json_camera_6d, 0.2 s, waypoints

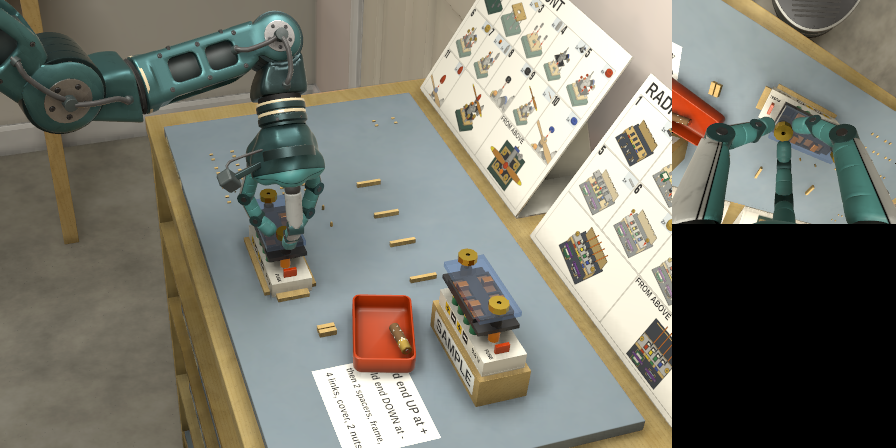R -66 6 1307, -3 79 61, -27 -59 76, 25, tips 0 -22 152, 17 10 151, -17 10 151. Base. Camera 1737, 2 -80 -61
{"arm": {"position": [-0.066, 0.006, 1.307], "rotation": [-0.963, 0.144, -0.229, -0.269, -0.593, 0.759], "gripper": 0.025, "thumb": [0.000, -0.022, 0.152], "index": [0.017, 0.010, 0.151], "middle": [-0.017, 0.010, 0.151]}, "base": [0.000, 0.000, 0.000]}

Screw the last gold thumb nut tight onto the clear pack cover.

{"arm": {"position": [-0.067, 0.007, 1.306], "rotation": [-0.748, 0.386, -0.540, -0.663, -0.469, 0.583], "gripper": 0.028, "thumb": [0.000, -0.023, 0.152], "index": [0.020, 0.012, 0.152], "middle": [-0.019, 0.011, 0.152]}, "base": [0.000, 0.000, 0.000]}
